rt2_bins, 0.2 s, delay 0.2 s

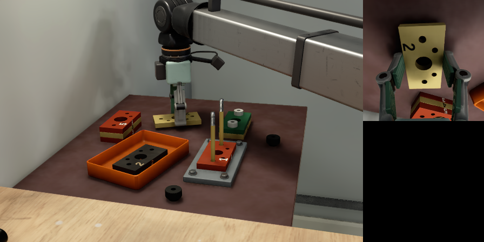R 808 -577 23, 0 -1 -100, -45 90 -1, 53. Base. Camera 490 371 399, 29 -89 -36, -95 -30 -3

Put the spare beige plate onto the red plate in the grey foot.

0 115 146 156 129 127 65 152 128 128 128
